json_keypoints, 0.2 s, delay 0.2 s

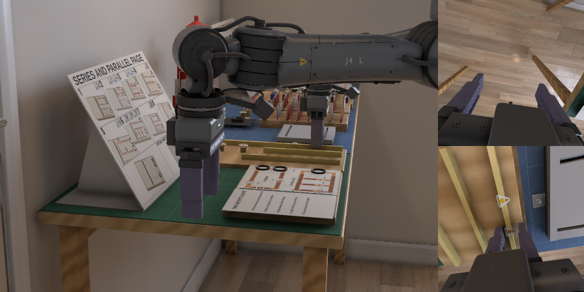R 314 -396 36, 0 0 -100, -1 -100 0, 28. L 429 419 146, 0 0 -100, 0 -100 0, 94. Base. Camera 214 1330 466, 20 -95 -25, -98 -20 0
{"right": {"points": [314.5, -396.6, 156.1, 314.7, -372.3, 36.2, 314.1, -420.0, 36.0]}, "left": {"points": [429.2, 419.4, 266.2, 429.1, 362.4, 146.2, 429.2, 476.4, 146.2]}, "base": [0.0, 0.0, 0.000]}

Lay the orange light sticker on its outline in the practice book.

{"right": {"points": [314.3, -395.6, 155.2, 314.4, -377.3, 35.2, 313.9, -413.0, 35.1]}, "left": {"points": [429.2, 419.4, 266.3, 429.2, 362.4, 146.3, 429.2, 476.4, 146.3]}}
